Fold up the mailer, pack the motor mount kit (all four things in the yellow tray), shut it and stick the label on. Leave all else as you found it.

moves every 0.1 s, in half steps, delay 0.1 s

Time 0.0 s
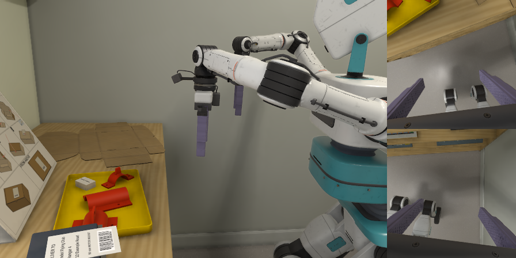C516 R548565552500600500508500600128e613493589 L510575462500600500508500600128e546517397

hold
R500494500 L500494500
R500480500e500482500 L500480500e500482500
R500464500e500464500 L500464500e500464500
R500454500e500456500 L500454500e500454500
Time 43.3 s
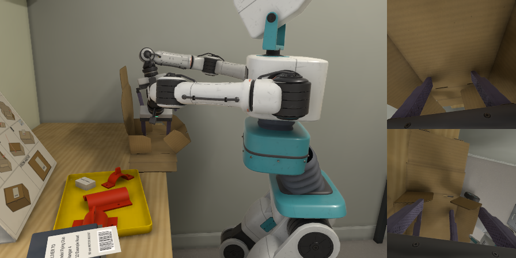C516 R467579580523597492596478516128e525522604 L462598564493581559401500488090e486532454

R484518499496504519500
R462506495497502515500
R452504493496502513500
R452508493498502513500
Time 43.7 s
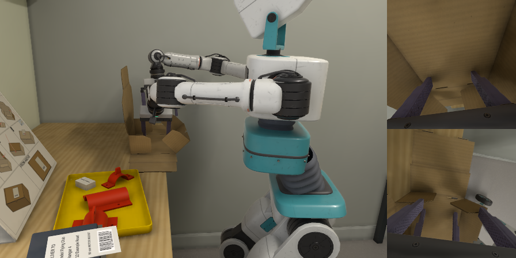C516 R463579579507599489599494514127e529522608 L462598564493581559401500488090e486532454

R469512496
hold
hold
hold
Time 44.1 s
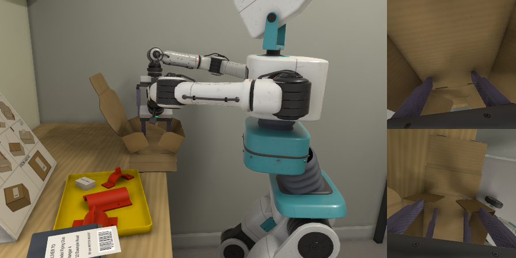C516 R458578578501599489599500513128e528522607 L462598564493581559401500488090e486532454

R496522501499500496460
R494526501499500496460
R496532503498498492460
R496538503500498490500
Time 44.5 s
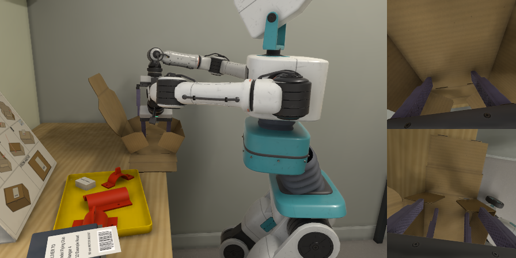C516 R458579578501599488599501513117e528523607 L462598564493581559401500488090e486532454

R496540503502498489460
R494540501500500492460
R494540501500500492460
R495532503501500494478
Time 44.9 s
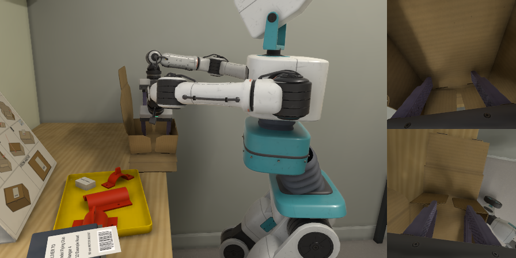C516 R458583578504599488599498513047e526524606 L462598564493581559401500488090e486532454

R501526504
hold
hold
R505524503500500492506 L506492478494502501460
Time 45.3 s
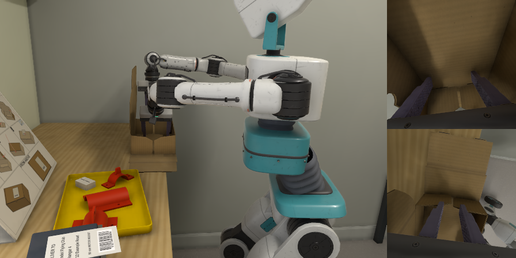C516 R457583578503599488599498514036e526524605 L462598564493581559401500488090e486532454

R505522503 L512452459495504503460
L513414453499506506460
R505522505 L516410448499508506460
R503522504501500496500 L518430439500514510470
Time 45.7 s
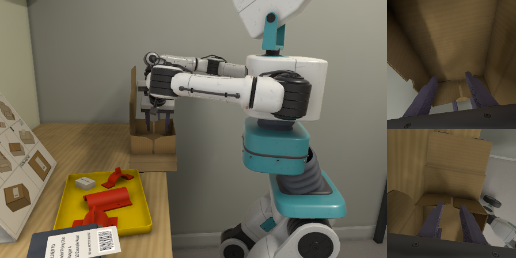C516 R457583578505599488599496514041e526524605 L465583554492581557400496492050e483521442

L517452431499520515500
L519474425500526518500
L521488420500530520500e499482413
L520494416498532523500
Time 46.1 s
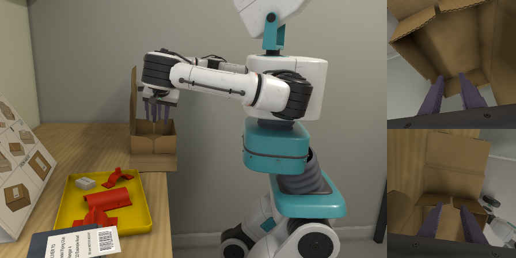C516 R457583578506599488599496514041e525524605 L469576538491580559402482510035e482515424

L520494418498532523500
L520494418500530522500
L518496419500530520500
L521502422498532521500
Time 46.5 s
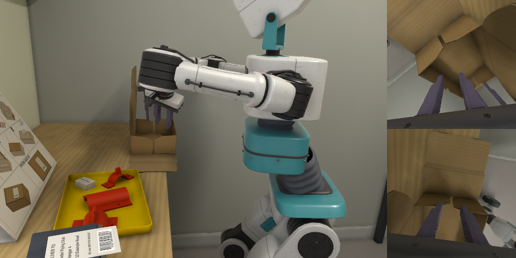C516 R457583578506599488599496514041e525524605 L474574520491578562412465531035e485514404

L521506424498532523500
L520510429498530523500
L519514435498530521500
L518518439500530520500e536512434
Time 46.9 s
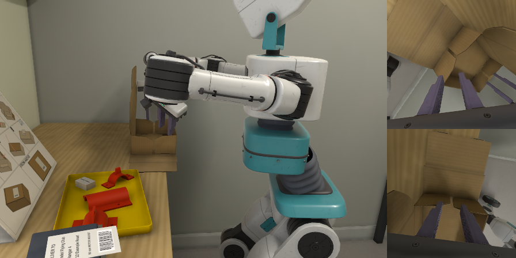C516 R457583578506599488599496514041e525524605 L479575505492577563429451550035e491517388

L518518437500530520500
L520518437498530523500
L520522439498530523500
L520522439498530521500
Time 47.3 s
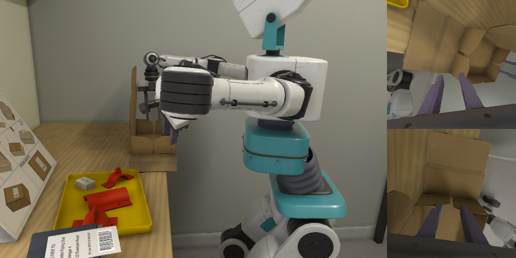C516 R457583578506599488599496514041e525524605 L484579491493575565451440563035e501521373

L520522439498530521500
L518522439500532522500
L519526441500530522500
L516536446498528521500
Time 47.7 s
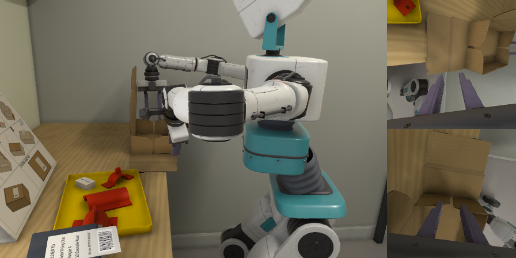C516 R457583578506599488599496514041e525524605 L488584477495574567477434571035e514526361

L512548451497524517500
L508572458500514508500
L503592467e522522489
L500600480e500522502
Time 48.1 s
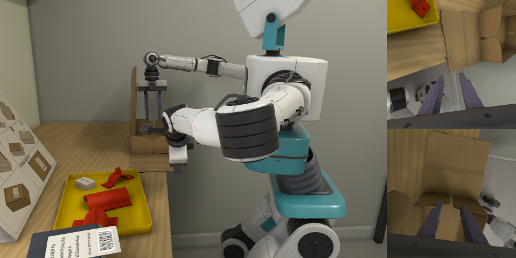C516 R457583578506599488599496514041e525524605 L491598468497574568490432573035e523531356

L495596497498500500500e478520513
L488576531e448524533
L483542558
L489480545
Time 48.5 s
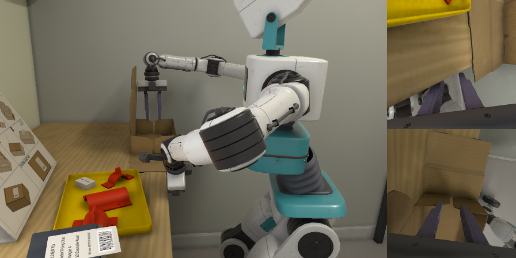C516 R457583578506599488599496514041e525524605 L489614473497574567490433574035e514536362

L494428520500498502500
L495404513
L495402524
L493408536500500502500
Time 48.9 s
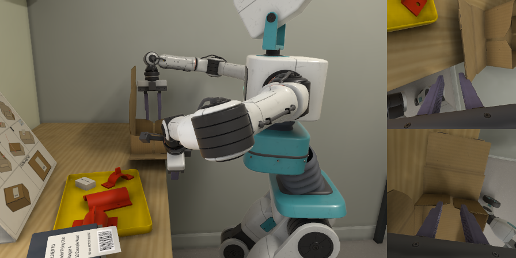C516 R457583578505599489599496514041e525524605 L488596477495574567491433574035e513530362

L491414549500498502500e465460528
L488422562500498502500
L486434572500496502500
L484448585499494504500
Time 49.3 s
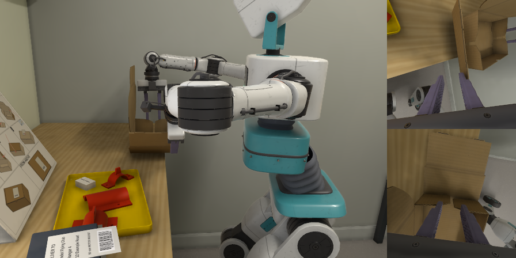C516 R457583578505599488599497513042e526523605 L486579489492574566490433574035e503522371

L482462591499494506500
L483480589497496507500e443470589
L484498581493496504500e450472594
L486520564490498500500
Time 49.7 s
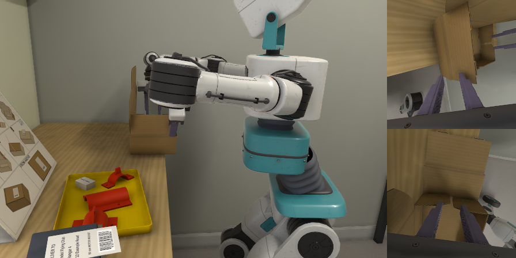C516 R457583578506599488599496514041e525524605 L483573508487576563490436576035e490515391

L491538547487500498500
L493546526475500497500
L496546513462500495500
L497540505454500495500
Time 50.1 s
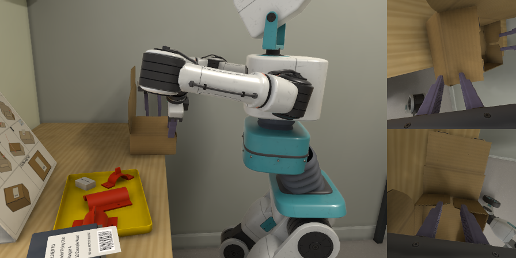C516 R457583578505599488599496514041e525523605 L481580515488586550489449585036e484512408

L496536499452500493500
L496530501452500493500
L495528505452500493500
L493538507456500495500
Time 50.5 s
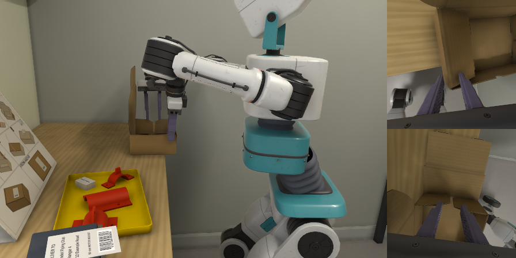C516 R457583578505599488599496514041e525523605 L481585516492598518488481597035e483508430

L495548503460500496500
L496556491462500495500
L498556480464500495500
L498538482477500497500
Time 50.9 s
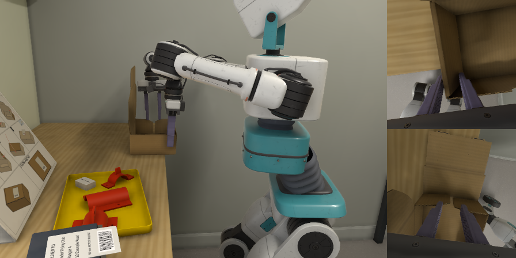C516 R457583578505599488599496514041e525523605 L481594516496600491487508599036e486512449

hold
hold
hold
L498512488496500499464
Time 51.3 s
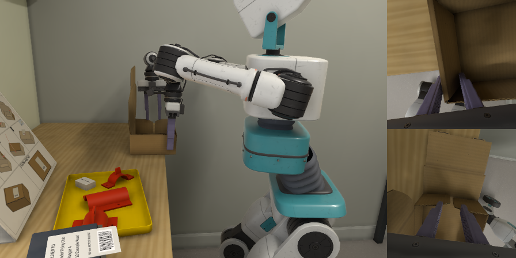C516 R457583578505599488599496514041e525523605 L481595516496599489487510599036e486512450

hold
hold
hold
hold
hold
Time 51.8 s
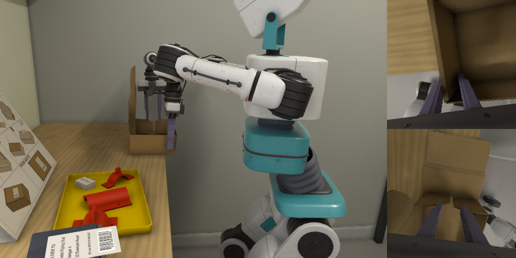C516 R457583578505599488599496514041e525523605 L481595516495600492487507599027e486512448

L498510488492502500500
L498506492498502498500
L497504495502502500500
L497504495506500501500
